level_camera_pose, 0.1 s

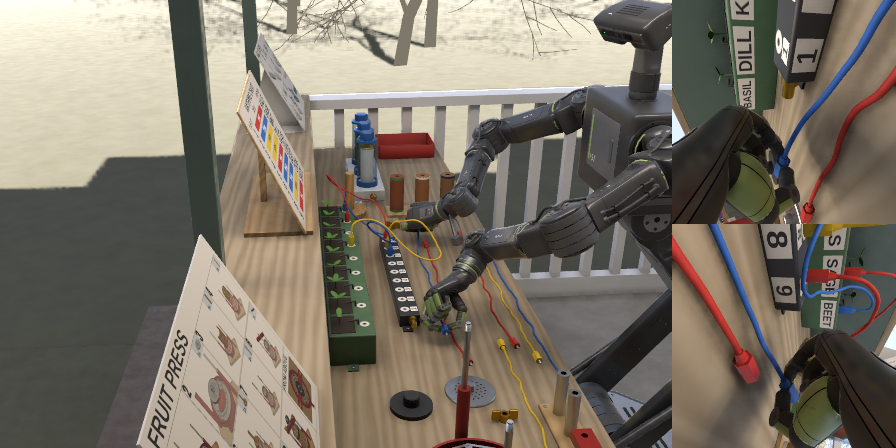R 225 863 1935, 0 67 74, -100 -1 1, 2, tips 18 35 105, 18 59 107, 7 46 63, -10 43 56, -22 42 50. L 224 852 1356, 3 68 -73, 100 0 4, 3, tips 18 -34 107, 18 -58 108, 7 -45 62, -10 -43 55, -22 -42 50. Base. Camera 886, -1 40 92, 100 2 0
R556716734500567574400499501002t500500500i500500500m500500500r500500500l500500500 L556713589503568427600500504003t500500500i500500500m500500500r500500500l500500500 B500500500

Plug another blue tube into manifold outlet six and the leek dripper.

R560715734499570572400500499000t500506497i501492496l501499500 L561713589503570428600500504000t501489494i502511494m500500499
